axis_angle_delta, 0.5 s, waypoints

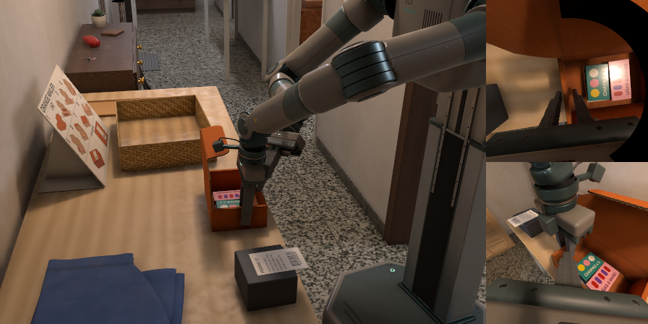R 581 -7 98, 66 46 -60, 49 -86 -13, 0. L 634 29 38, 10 -2 -99, -22 -97 0, 28. Base. Camera 1075 1109 788, -33 -83 -45, -93 37 0

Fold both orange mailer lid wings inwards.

right position: -0.1 -12.8 2.1; rotation: -0.51 0.24 0.83 19.7; gripper: 1.5
left position: 0.4 2.0 7.4; rotation: -0.20 -0.22 -0.95 12.9
base: 0.0 0.0 0.0
